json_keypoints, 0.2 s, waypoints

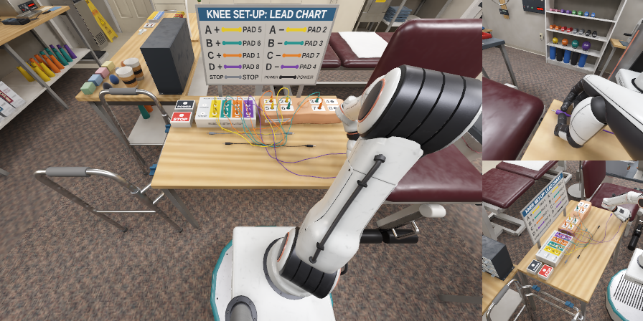R 382 -373 11, 2 -45 -89, -100 -4 0, 0, tips 25 53 154, 26 79 156, 9 63 93, -14 58 83, -31 58 75. Base. Head 0 54. Camera 14 155 625, 58 0 -81, 0 -100 0
{"arm": {"points": [379.0, -319.0, 118.4, 391.8, -372.8, 11.4, 371.8, -373.7, 11.3], "thumb": [24.8, 53.3, 153.8], "index": [26.0, 79.0, 155.7], "middle": [9.4, 62.6, 93.1], "ring": [-14.1, 58.5, 83.1], "little": [-30.7, 58.2, 75.4]}, "base": [0.0, 0.0, 0.000], "head": [0.001, 0.951]}

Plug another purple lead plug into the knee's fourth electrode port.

{"arm": {"points": [383.9, -321.9, 154.6, 398.4, -371.8, 45.9, 378.4, -372.0, 45.2], "thumb": [25.9, 64.3, 148.8], "index": [27.7, 68.5, 150.8], "middle": [9.4, 63.6, 89.1], "ring": [-14.5, 59.5, 80.1], "little": [-30.4, 58.8, 73.0]}}
